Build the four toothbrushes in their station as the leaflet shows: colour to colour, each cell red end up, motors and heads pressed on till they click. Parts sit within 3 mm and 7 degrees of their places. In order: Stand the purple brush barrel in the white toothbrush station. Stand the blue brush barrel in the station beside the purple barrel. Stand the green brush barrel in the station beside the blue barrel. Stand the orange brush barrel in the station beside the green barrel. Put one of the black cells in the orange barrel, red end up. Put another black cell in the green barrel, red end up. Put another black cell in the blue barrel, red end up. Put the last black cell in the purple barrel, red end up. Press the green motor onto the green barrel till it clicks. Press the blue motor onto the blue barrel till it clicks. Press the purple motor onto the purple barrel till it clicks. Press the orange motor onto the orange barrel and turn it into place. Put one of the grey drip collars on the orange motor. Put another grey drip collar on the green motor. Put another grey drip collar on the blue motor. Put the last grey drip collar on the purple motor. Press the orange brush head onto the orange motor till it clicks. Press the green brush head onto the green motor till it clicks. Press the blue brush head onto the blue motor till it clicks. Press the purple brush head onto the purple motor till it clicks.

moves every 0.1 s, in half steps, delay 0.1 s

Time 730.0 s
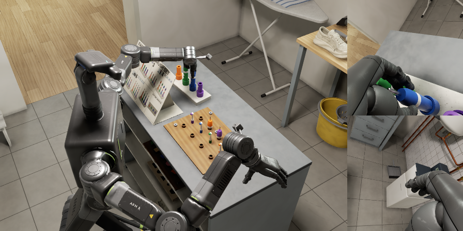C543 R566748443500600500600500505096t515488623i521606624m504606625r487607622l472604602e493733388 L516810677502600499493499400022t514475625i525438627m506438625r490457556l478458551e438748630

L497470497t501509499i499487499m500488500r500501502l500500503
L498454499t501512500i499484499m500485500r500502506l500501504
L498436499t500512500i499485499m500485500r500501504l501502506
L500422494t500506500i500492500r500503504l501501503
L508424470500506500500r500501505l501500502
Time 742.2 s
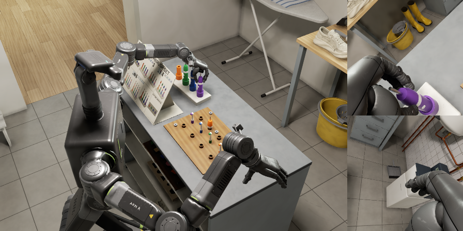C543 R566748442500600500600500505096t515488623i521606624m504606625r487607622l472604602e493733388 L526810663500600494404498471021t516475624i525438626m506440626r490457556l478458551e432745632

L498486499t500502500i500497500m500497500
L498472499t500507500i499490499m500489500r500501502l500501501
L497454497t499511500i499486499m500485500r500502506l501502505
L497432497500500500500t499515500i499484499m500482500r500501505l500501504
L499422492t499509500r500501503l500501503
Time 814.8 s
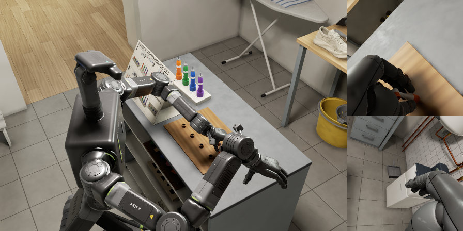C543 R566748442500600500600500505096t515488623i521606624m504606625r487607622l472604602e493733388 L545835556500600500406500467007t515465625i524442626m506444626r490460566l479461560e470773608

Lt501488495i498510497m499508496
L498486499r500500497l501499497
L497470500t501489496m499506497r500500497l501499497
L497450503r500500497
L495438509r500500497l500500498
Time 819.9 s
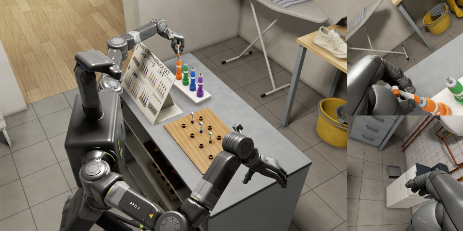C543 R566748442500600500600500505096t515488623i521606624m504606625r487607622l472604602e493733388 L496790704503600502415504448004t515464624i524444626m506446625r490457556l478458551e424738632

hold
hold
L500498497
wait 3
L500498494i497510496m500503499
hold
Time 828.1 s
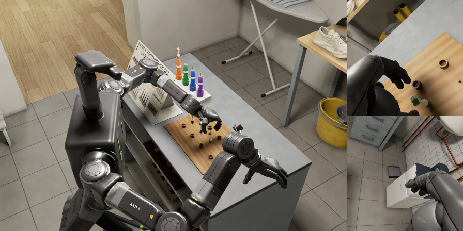C543 R566748442500600500600500505096t515488623i521606624m504606625r487607622l472604602e493733388 L534819574500600500409500458044t514483624i524423625m506424625r490460566l478461560e457763621

hold
hold
L497498500
L496498502
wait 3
L498514499t501495500i500504500m500505500
L498530499
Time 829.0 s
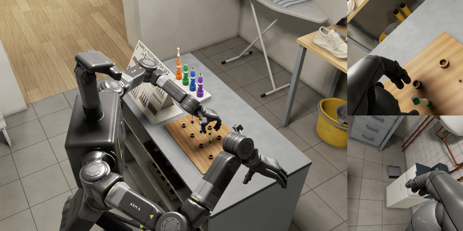C543 R566748442500600500600500505096t515488623i521606624m504606625r487607622l472604602e493734388 L534820574500600500409500458042t515482624i524424625m506425625r490460566l478461560e456763621

L498540499i500504500m500505500
L500540500t500496500i500504500m500505500
L498540499i500504500m500505500e502510494
L498536499t500497500i500504500m500505500
L498528499t500497500i500504500m500505500
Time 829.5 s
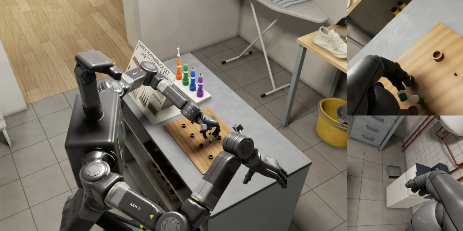C543 R566748442500600500600500505096t515488623i521606624m504606625r487607622l472604602e493733388 L534831574500600500409500458030t515476624i524430625m506433625r490460566l478461560e457766620

L497522500t500497500i500504500m500505500
L497512500t500497500i500504500m500505500
Lt500496500i500504500m500505500
Lt500496500i500504500m500505500
Lt500496500i500504500m500505500
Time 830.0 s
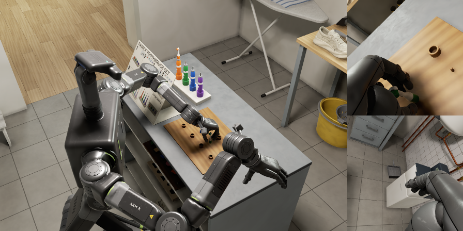C543 R566748442500600500600500505096t515488623i521606624m504606625r487607622l472604602e493733388 L534835574500600500409500458017t515471624i524437625m506441625r490460566l478461560e457768619

Lt500496500i500504500m500505500
Lt500496500i500504500m500505500
Lt500496500i500504500m500500499
L498496499t499496500i500504500m500499499
L498484499t499501500i500505500
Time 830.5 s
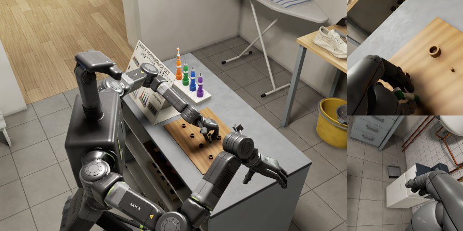C543 R566748442500600500600500505096t515488623i521606624m504606625r487607622l472604602e493733388 L534835574500600500409500458008t515466624i524442625m506444625r490460566l478461560e457768619

L497470500t500496499i499502499m500503500
L496456507t502490497i498504498m500506498r500500498l501499498
L494446519t503484494i498505497m499508497r500500497
L488448545t502488496i499504498m499505498l501500497
L480456572i499506498m499505498r500500497l501500497
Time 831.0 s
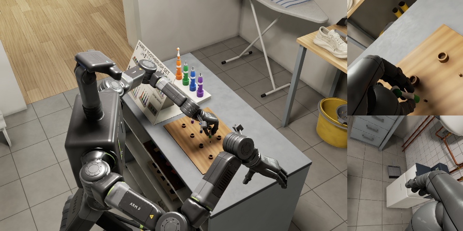C543 R566748442500600500600500505096t515488623i521606624m504606625r487607622l472604602e493733388 L534825577500600500409500458004t516464624i524442625m506446625r490460564l479460558e455764621

L474460589500498500500i499508497r500500497
L475462594t500491498r500500497l500500498
L475462597500498500500r500500497l500500498
L475462597500498500500
L473462596500496500500t501490497i498507498r500499497l500499498
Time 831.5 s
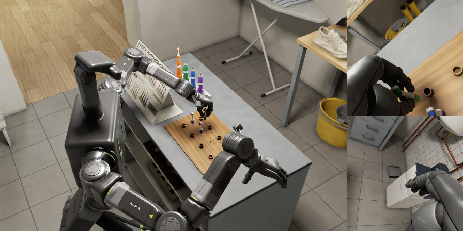C543 R566748442500600500600500505096t515488623i521606624m504606625r487607622l472604602e493733388 L528815601500600500410500457003t515464624i524442625m506448624r490460560l479460554e440752630

L473462596
L475460597500496500500
L473460596i498508497m500502499r500499498l500499498
L473460596500496500500
L475462594r499499499
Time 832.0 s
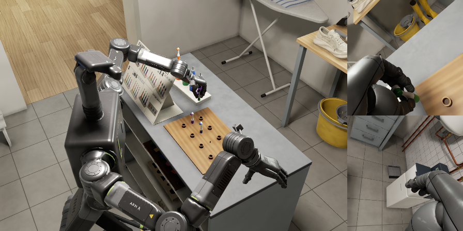C543 R566748442500600500600500505096t515488623i521606624m504606625r487607622l472604602e493733388 L520805630500600500411500454003t515464624i524442625m505448624r490459556l478459551e422738632

L475460597501496498500r499498499
L473462596
L475462594502496501500e477490499
L475460594e486496498
L475462594500498500500t501489496i498509497e490500499
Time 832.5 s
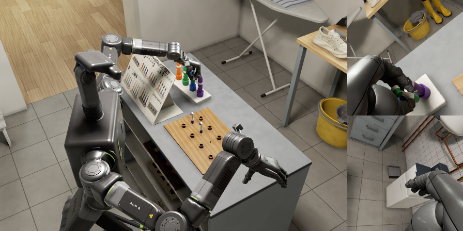C543 R566748442500600500600500505096t515488623i521606624m504606625r487607622l472604602e493733388 L514795656500600500413500451003t515464624i524442625m505448624r490457556l478459551e416734632

L475462594501498498500t501487496m500503499
L476462593501498498500t501485494i498510496m500504498
L476464590502498501500t501486495i498511496
L479468580502498501500t501485495i498512496m500505498
L481474565
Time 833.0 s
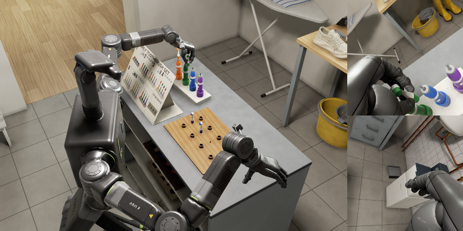C543 R566747442500600500600500505096t515488623i521606624m504606625r487607622l472604602e493733388 L508787679500600500413500450003t515463624i524442625m506448624r490457556l478459551e417735632

L486482551
L489492535
L494504519
L495512512t501490497i498509497m500502500
L497510503500498500500
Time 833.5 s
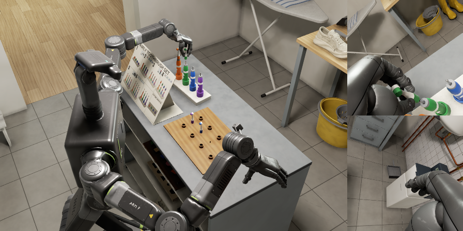C543 R566748442500600500600500505096t515488623i521606624m504606625r487607622l472604602e493733388 L506786689500600500414500450002t515463624i524443626m506449625r490457556l478459551e421737632

Lm500502499
hold
hold
hold
hold
